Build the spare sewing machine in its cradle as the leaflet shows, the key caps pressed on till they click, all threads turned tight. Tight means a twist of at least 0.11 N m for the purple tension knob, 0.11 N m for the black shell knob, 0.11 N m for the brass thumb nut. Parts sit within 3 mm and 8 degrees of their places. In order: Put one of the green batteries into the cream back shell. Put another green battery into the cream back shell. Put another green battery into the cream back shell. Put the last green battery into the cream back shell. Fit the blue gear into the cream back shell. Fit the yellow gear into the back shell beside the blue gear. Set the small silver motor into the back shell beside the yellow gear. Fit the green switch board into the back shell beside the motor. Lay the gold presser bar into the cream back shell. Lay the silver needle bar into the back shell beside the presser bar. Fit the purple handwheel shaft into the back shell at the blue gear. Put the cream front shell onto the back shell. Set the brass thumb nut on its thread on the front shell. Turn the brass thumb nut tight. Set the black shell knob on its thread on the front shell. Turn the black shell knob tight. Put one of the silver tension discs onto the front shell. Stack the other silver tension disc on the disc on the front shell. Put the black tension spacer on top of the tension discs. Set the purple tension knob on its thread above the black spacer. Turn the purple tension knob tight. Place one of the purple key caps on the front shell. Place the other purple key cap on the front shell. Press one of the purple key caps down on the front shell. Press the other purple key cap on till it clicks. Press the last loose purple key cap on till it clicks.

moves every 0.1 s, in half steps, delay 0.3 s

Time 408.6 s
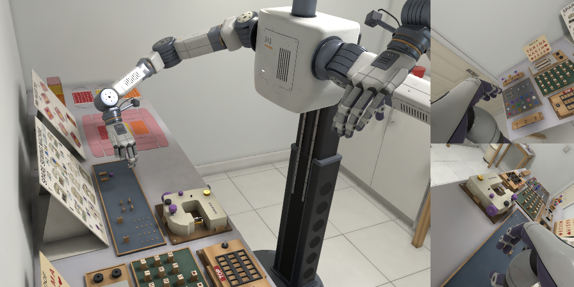C528 R419685562500600499561499421037t515521624i524573625m506573625r490540566l478539560e452609635 L567578430500600500585500553096t515512623i521394624m504394625r487393622l472396602e643589452

R448550529
R465536520
R481518512
hold
hold
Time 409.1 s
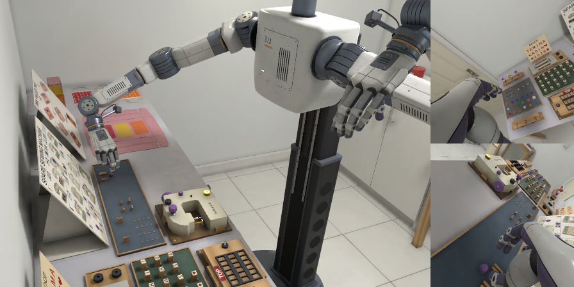C528 R404697571501600499561499421037t515521624i524573625m506573625r490540566l478539560e452615619 L566578430500600500585500553096t515512623i521394624m504394625r487393622l472396602e643589452

R500500500
hold
R504510503t500505500i500495500m500495500
R510530506
R513542507500502500500t500505500i500495500m500495500
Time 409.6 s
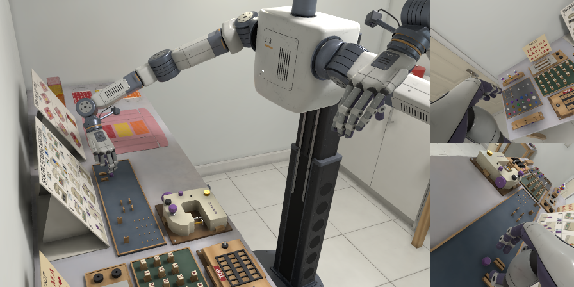C528 R403698572500600500561500421037t515521624i524573625m506573625r490540566l478539560e452615617 L566578430500600500585500553096t515512623i521394624m504394625r487393622l472396602e643589452

R509538504t500504500i500495500m500495500
R504526503t500503500i500495500m500495500
Rt500503500i500495500m500495500
Rt500504500i500495500m500495500
Rt500504500i500495500m500495500
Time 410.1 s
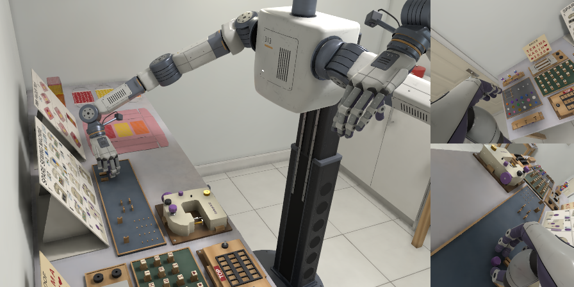C528 R405706573500600500561500421023t515527624i524565625m506565625r490540566l478539560e453619614 L566578430500600500585500553096t515512623i521394624m504394625r487393622l472396602e643589452

Rt500504500i500495500m500495500
R500500500t500504500i500495500m500495500
Rt500504500i500495500m500495500
Rt500501500i499499500m500499500
Rt500506498i499498498m500498498r500500499l501501499
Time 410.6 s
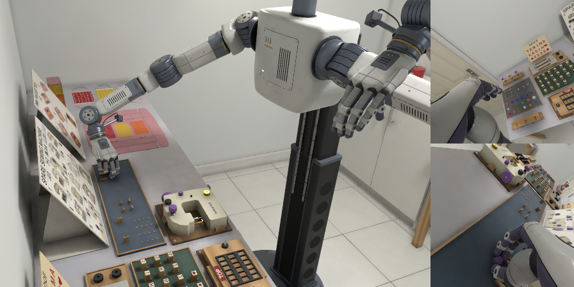C528 R405706573500600500561500421011t515532624i524558626m506558625r490540566l478539560e453619613 L567578430500600500585500553096t515512623i521394624m504394625r487393622l472396602e643589452

Rt501511496i499496498m500496497r500500497l501500497
Rt501514496i499494498m500495497l501500497
Rt501512496r500500497l501500497
Ri498493498m500494498r500500497l501501497
hold
Rr500500497l500500498
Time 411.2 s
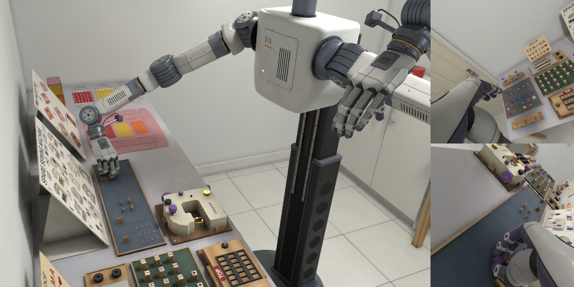C528 R405706573500600500561500421008t515534624i524557625m506557625r490540563l479539557e453619614 L566578430500600500585500553096t515512623i521394624m504394625r487393622l472396602e643589452

Rm499494497l500500498
Rr500501497l500500498
R500496500
R504480495l500501498
R512462492
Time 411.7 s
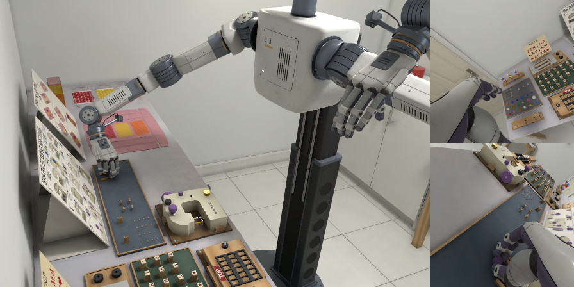C528 R405706573500600500561500421008t515534624i524557626m506557625r490540559l479540553e453619614 L567578430500600500585500553096t515512623i521394624m504394625r487393622l472396602e643589452

R533446481r500501499l500501499e495468586
R555438472
R576434461
R587430451t500511497m500495498r499501499l500501500
R600444442
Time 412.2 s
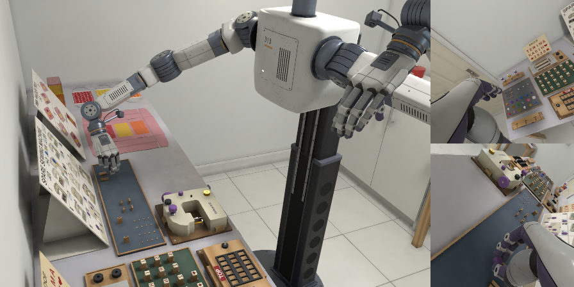C528 R409698570500600500561500421008t515534624i524557626m506556625r490541557l478541551e453614629 L566578430500600500585500553096t515512623i521394624m504394625r487393622l472396602e643589452

R607464436e503482528
R613484435
R615494434
R615500434
R615500434
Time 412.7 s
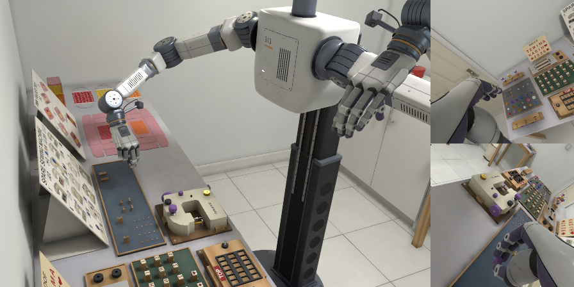C528 R433685557499600500561501421008t515534624i524557626m506557625r490542556l478542551e454608640 L567578430500600500585500553096t515512623i521394624m504394625r487393622l472396602e643589452

R615500434e493510470
R613502435
R607510436
R600522442
R578530455
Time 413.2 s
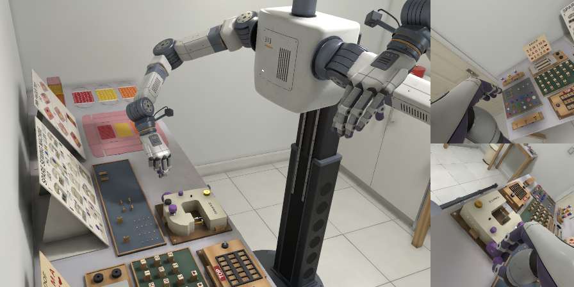C528 R461685541500600500561500421008t515534624i524557626m506557625r490542556l478542551e453611634 L567578430500600500585500553096t515512623i521394624m504394625r487393622l472396602e643589452

R552532471
R528522484
hold
hold
hold
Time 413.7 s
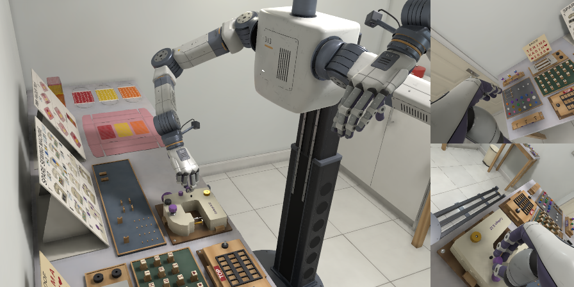C528 R481691530500600500561500421008t515534624i524557626m506557625r490542556l478542551e454618624 L567578430500600500585500553096t515512623i521394624m504394625r487393622l472396602e643589452

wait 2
R501504502
R501508502500498500500
R502512504
R501512502
R500512500
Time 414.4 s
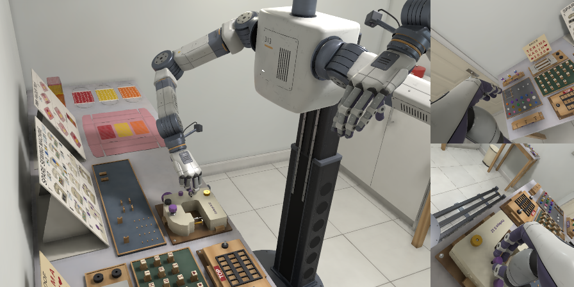C528 R482692530500600500561500421008t515534624i524557626m506557625r490542556l478542551e454619624 L567578430500600500585500553096t515512623i521394624m504394625r487393622l472396602e643589452

R500512500
hold
R500504500
hold
hold
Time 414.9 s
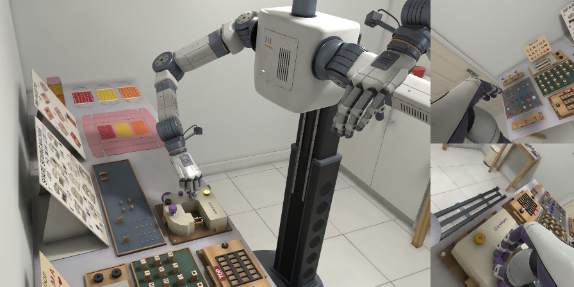C528 R482695530500600500561500421008t515534624i523556625m506557625r490542556l478542551e455620624 L567578430500600500585500553096t515512623i521394624m504394625r487393622l472396602e643589452

R500504500t502517494i499492496m500492496
R500508500t502520493i498490496m499491496r500501500
R500510500
R501512502i498491497
R498514501
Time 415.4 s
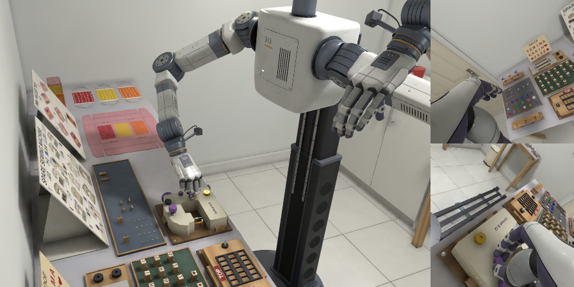C528 R482695530500600500561500421007t515534624i524556625m506556625r490543556l478542551e455620624 L567578430500600500585500553096t515512623i521394624m504394625r487393622l472396602e643589452

R498518501
R500520500
hold
hold
R496502497
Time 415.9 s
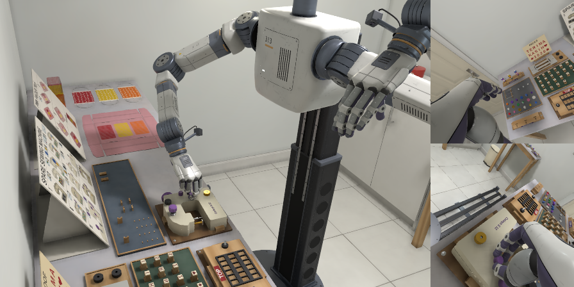C528 R482695530500600499561500421006t515534624i524555625m505555624r490543556l478542551e455620623 L567577430500600500585500553096t515512623i521394624m504394625r487393622l472396602e643589452

hold
hold
R499502498
hold
hold
Rt501512496i498494498m500495498
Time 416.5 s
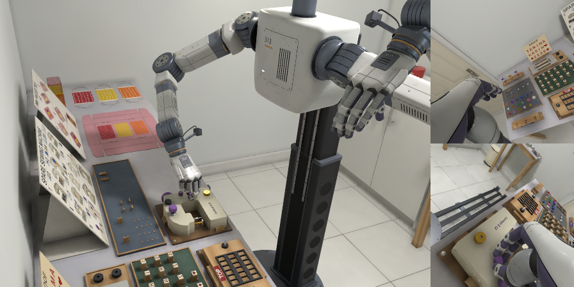C528 R482695530500600500562500421006t515535624i524556625m505555624r490543556l478542551e455620623 L567578430500600500585500553096t515512623i521394624m504394625r487393622l472396602e643589452

Rt500502500i500499500m500499500
Rt500498500i500502500m500502500
Rt500497500i500504500m500504500
Rt500495500i500508500m500508500r500499501l500499501
Rt500494500i500508500m501508500r500500503l500500503
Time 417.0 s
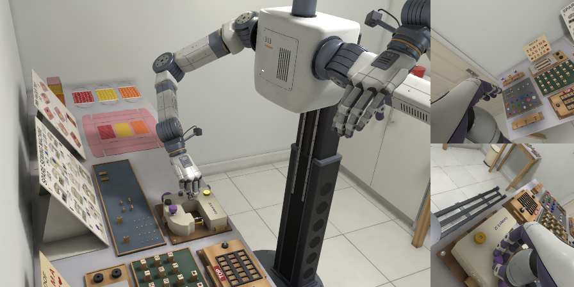C528 R482695530500600500561500421008t515533624i525557626m505555625r490543556l478542551e455620623 L567578430500600500585500553096t515512623i521394624m504394625r487393622l472396602e643589452

Rt500494500i499508500r500498506l501498505
Rr500499503l501499503
Rm501500501r500497504l501498504
R500500500t500502500i500501500m501500500r500499505l501499504
R500492500t501511498i500496499m500497499r500500503l501500502
